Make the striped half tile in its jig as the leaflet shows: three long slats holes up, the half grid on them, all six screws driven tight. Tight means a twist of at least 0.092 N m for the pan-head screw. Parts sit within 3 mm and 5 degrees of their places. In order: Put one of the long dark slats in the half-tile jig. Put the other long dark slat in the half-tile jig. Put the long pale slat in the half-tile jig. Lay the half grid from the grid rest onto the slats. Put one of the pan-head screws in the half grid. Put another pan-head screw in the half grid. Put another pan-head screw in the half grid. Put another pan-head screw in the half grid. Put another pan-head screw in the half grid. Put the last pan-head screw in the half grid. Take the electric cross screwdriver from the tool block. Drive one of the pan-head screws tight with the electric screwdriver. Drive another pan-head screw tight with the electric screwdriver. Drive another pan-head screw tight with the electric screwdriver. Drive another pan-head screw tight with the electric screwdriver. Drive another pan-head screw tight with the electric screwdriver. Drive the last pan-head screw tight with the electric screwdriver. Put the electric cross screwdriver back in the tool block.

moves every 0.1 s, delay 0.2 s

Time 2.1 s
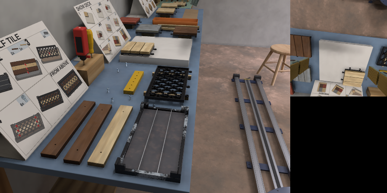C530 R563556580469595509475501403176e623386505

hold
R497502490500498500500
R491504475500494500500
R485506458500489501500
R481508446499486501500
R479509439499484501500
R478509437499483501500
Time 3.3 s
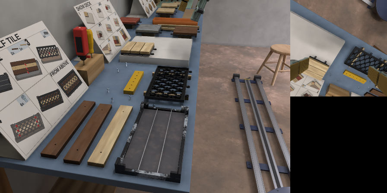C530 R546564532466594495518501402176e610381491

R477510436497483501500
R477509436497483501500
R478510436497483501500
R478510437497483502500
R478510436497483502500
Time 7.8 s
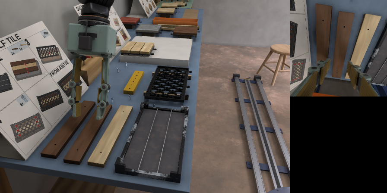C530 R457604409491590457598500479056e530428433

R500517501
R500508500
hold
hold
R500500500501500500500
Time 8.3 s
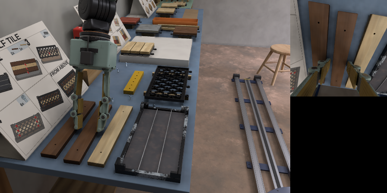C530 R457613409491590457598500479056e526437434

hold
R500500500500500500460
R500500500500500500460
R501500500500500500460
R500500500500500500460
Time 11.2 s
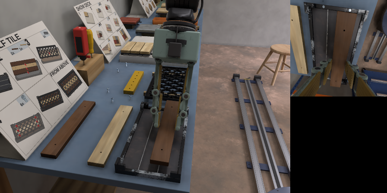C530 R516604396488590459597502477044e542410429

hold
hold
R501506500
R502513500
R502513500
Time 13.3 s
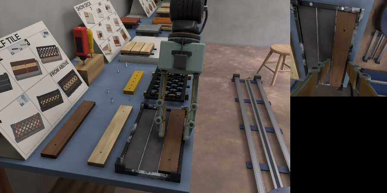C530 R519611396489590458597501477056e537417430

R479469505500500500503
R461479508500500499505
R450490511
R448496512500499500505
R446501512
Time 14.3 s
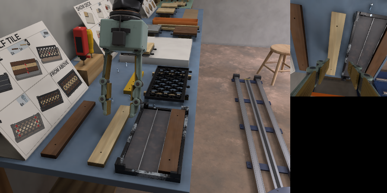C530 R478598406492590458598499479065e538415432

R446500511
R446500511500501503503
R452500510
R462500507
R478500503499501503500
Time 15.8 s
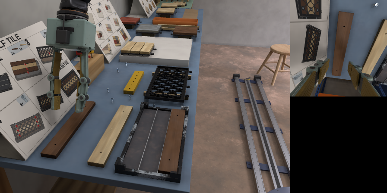C530 R441601415491590458597500478060e527436436

R500523500
R500517501
R500508500
hold
hold
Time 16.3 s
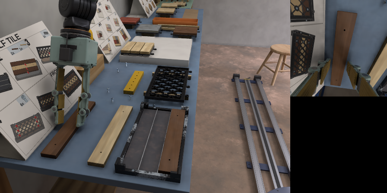C530 R441613415490590457597500477056e523445437

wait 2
R500500500500500500460
R500500500500500500460
R500500500500500500460
R500500500500500500460
R500500500500500500490
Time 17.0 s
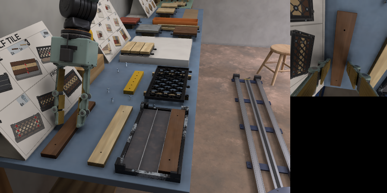C530 R441613415490590457597500477052e523445437

R500500500500500500490
R500500500500500500490
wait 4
R501486500
R504471499
R514461497
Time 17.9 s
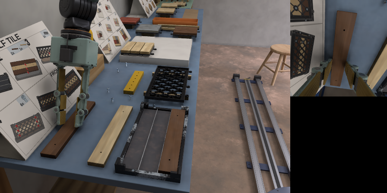C530 R441613415490590457597500477044e523445437

R525463494
R537476491
R546489489
R548500488
R550502488
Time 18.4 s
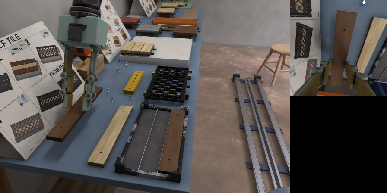C530 R452596412488590458597502476044e532426435

R550503488
R550504487
R550503487
R548505488
R535511491
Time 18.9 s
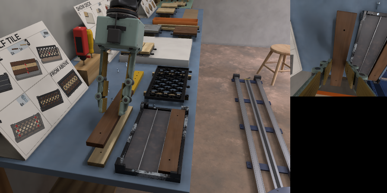C530 R478597405487589457597502476044e539415432

R521517494
R510515497
R505507499
hold
hold
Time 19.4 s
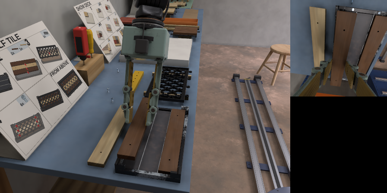C530 R495603401489590457597500477044e539414431

hold
R501507500
R502514500
R500514500
R499510501
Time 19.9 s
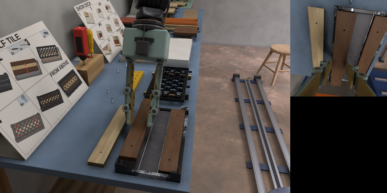C530 R495604401490590457597500477044e538416431

R500508501
R500508500
R500504500
hold
hold
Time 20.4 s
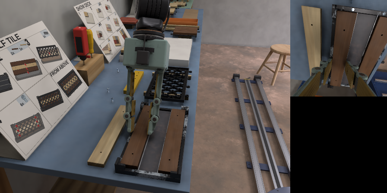C530 R496611401490590457597500477044e535421432

R500501500500500500511
hold
hold
hold
hold
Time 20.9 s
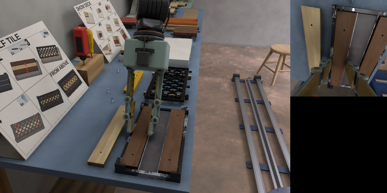C530 R496611401490590457597500477053e535421432

hold
R497484501
R490470502500500500509
R474470506501500500500
R458481509502500499514
R456488509
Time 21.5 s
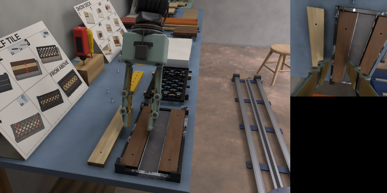C530 R494604401489590457597501477056e538416432

R463490507501501500500
R478496504
hold
R499500500
hold
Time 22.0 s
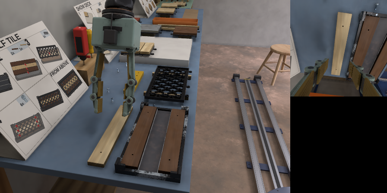C530 R475597406491591459597499476070e538416431

hold
hold
R500509499500500500494
R500520499500500500487
R499527500
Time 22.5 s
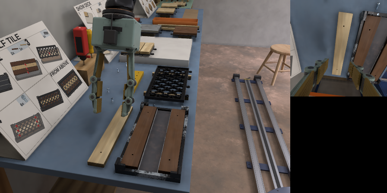C530 R475597406490591459597500476070e538416431

R499527500
R499523500
R500517500
R501508500
hold
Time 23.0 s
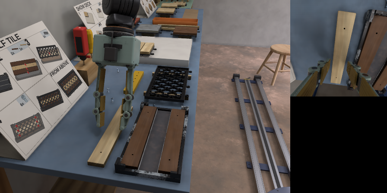C530 R474610406490591459597499476057e531426432

R500500500
hold
R500500500500500500460
R500500500500500500460
R500500500500500500460
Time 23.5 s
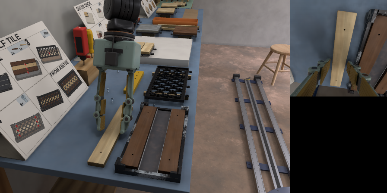C530 R474612406490591459597500476057e531428432

R500500500500500500460
R500500500500500500490
R500500500500500500490
R500500500500500500490
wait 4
R501486500
R504471499
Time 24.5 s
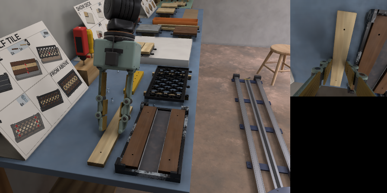C530 R474612406490591459597500476044e531428432

R515463497
R527467494
R538479491
R546492490499498499500
R549502489
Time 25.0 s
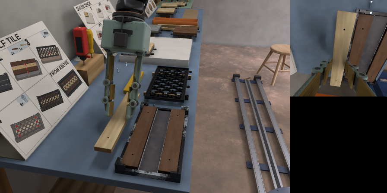C530 R483597404488591460597502475044e539414430

R548505489
R536510492
R522516495
R510515497
R504507499
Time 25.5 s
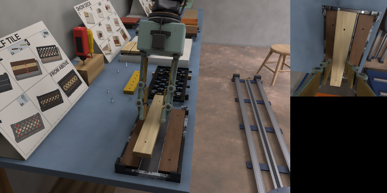C530 R506599399488590459597502476044e544408429

R502502500
hold
hold
hold
R500505501
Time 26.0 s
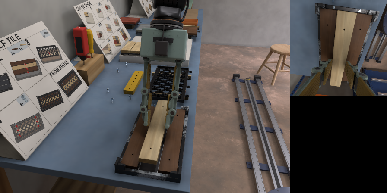C530 R507603398490590458597500477044e541411429

R500511501500499500500
R500512500
R500508500
R500506500
R500507500
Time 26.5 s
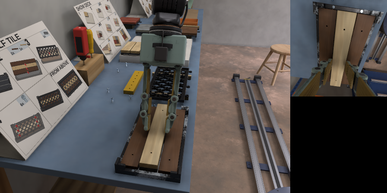C530 R507607398490590458598500478044e539414430

R500505500
hold
hold
R500500500500500500511
R500500500
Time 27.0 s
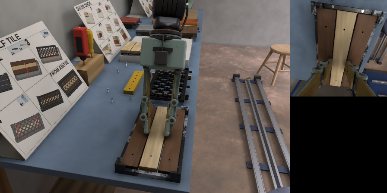C530 R507609398490590458597501478044e537417430

hold
hold
hold
hold
R500485502
R501472506500500500515
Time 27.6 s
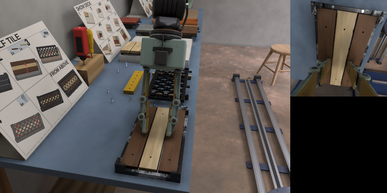C530 R507609398490590458597500478056e537417430

R505473522501500500500
R506484538501500499529
R508492548
R509497550501500499531
R508501551
